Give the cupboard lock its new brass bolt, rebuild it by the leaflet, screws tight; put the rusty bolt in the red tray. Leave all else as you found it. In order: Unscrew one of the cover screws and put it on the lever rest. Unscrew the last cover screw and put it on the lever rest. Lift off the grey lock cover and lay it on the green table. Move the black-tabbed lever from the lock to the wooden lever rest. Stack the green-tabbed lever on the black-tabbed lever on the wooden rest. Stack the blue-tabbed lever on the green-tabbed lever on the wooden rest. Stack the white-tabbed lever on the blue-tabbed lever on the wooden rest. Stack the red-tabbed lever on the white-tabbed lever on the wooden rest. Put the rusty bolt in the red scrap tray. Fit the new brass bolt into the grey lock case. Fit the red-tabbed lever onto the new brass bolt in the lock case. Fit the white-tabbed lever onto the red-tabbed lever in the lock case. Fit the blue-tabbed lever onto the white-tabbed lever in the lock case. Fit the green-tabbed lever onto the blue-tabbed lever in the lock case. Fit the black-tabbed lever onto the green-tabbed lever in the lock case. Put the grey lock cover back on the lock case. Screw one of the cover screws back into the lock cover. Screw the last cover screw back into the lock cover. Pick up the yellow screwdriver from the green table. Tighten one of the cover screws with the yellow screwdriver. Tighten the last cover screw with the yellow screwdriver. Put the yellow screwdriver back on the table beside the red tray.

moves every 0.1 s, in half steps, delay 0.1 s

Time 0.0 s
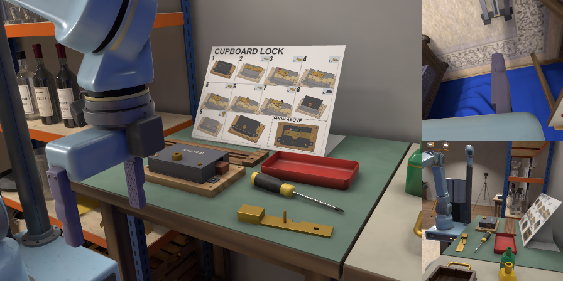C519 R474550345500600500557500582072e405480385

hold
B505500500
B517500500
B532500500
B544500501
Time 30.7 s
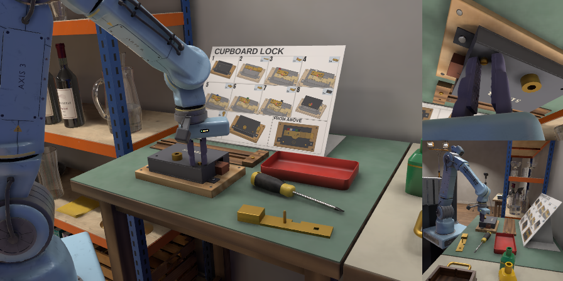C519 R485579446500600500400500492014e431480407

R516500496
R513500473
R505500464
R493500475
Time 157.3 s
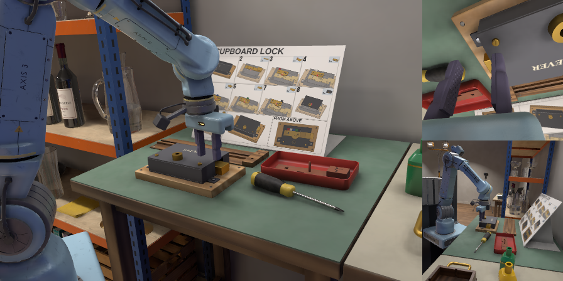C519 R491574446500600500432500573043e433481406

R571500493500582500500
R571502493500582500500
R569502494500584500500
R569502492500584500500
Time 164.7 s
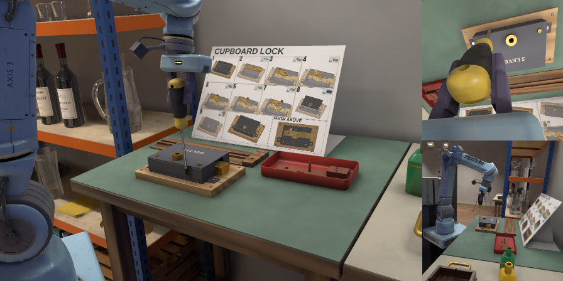C519 R476544447485597480419499558031e423479405

R495480494
R495462494
R501454496500494500500
R509468499497472503500
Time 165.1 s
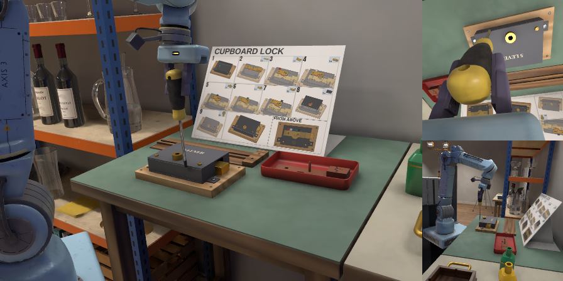C519 R475538446486597481418499558031e421478404

R518488497496446505500
R521500498498434508500
R521500498498432508500
R521500498498432508500
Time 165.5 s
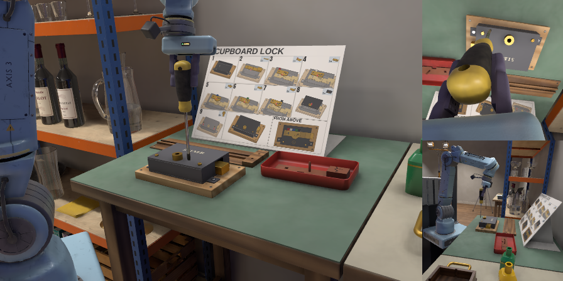C519 R479535445491596475402496521031e423479405

R523500501498430508500
R524500503498432508500
R524500505500432506500
R520500504500438506500
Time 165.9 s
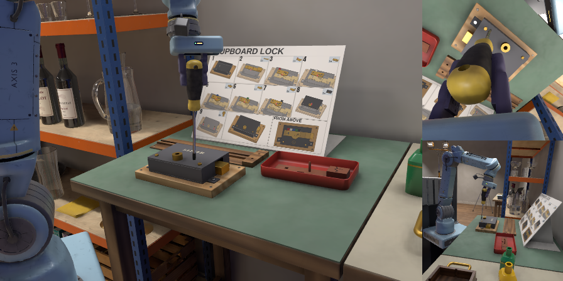C519 R484535446498596471403491475031e425479406

R516500503498444506500
R514500502499458504500
R510500503499474504500
R504500501499488502500
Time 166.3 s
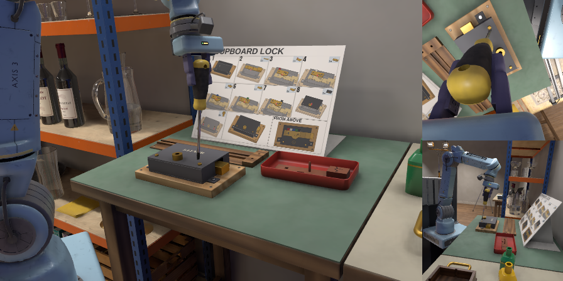C519 R487535446506596471422487439031e425479406

hold
hold
hold
R501508496
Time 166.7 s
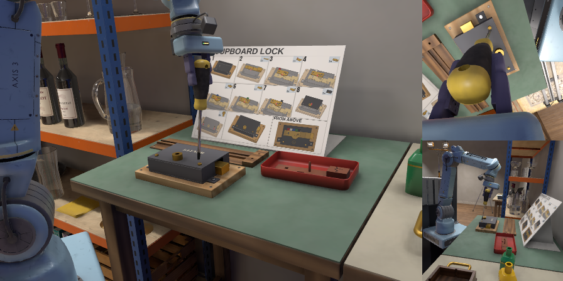C519 R488536447507596471426486435031e425479406

R502516494
R503512497
hold
hold
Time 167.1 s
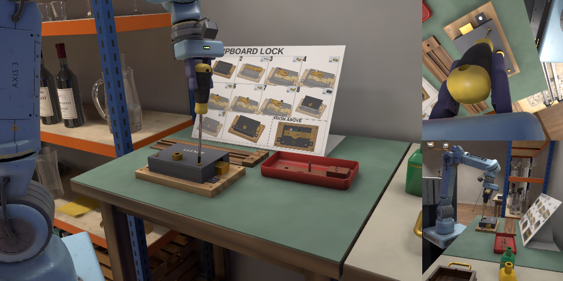C519 R488538446507596471426486435031e425479406

hold
R500498500
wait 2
R502498501
hold
R499500502
hold
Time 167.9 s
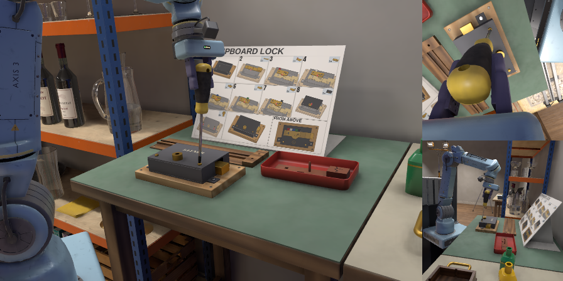C519 R488537446507596471425486435031e426479406

R499502502
R499502502
R499502504
R497502503
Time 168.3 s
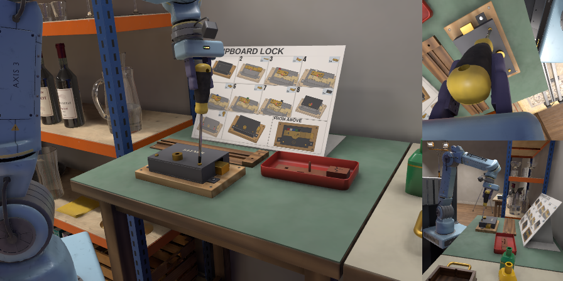C519 R488538446507595471425486435031e426479406

hold
R496502501503506499500
R496504499504510499500
hold
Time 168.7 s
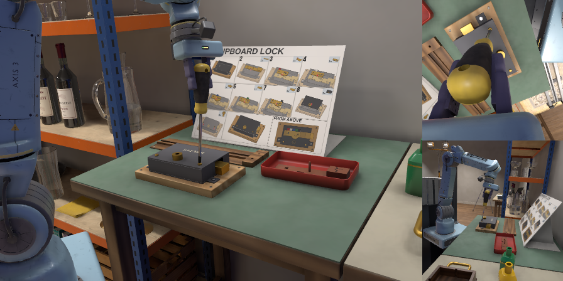C519 R488538446508595470423487437031e425479406

hold
R499502502502502501500
hold
hold
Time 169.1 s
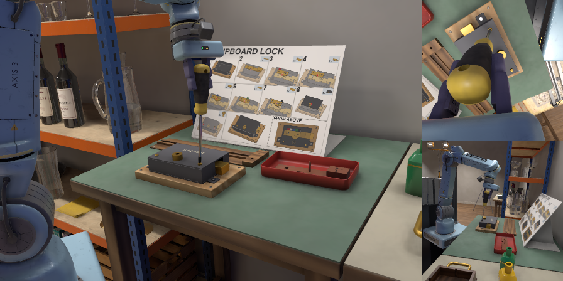C519 R487538446508595471422487439031e425479406

R491502495508508496500
R485504489511516491500
R481506488510520486500
R482508490507522490500
